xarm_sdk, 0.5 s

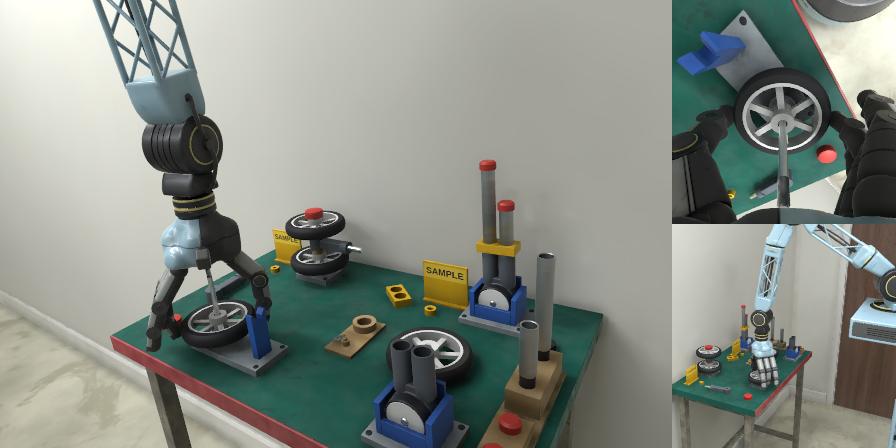R 562 188 51, -1 1 -100, -76 65 2, 113, tips 0 -71 176, 30 95 176, 0 65 178, -30 94 176. Camera 163 -387 420, 74 58 -33, 59 -80 -11
arm.set_servo_cartesian([561.5, 187.6, 50.7, 179.0, 0.1, -130.2])
arm.set_gripper_position(632)
arm.move_thumb(0.0, -71.2, 175.9)
arm.move_index(30.3, 95.0, 176.2)
arm.move_middle(0.0, 65.3, 178.1)
arm.move_ring(-30.3, 94.3, 176.1)

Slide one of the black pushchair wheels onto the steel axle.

arm.set_servo_cartesian([562.1, 187.8, 48.2, 179.0, 0.3, -130.2])
arm.set_gripper_position(654)
arm.move_thumb(0.0, -73.2, 175.9)
arm.move_index(30.3, 94.9, 176.3)
arm.move_middle(0.0, 68.2, 178.1)
arm.move_ring(-30.3, 95.2, 176.3)
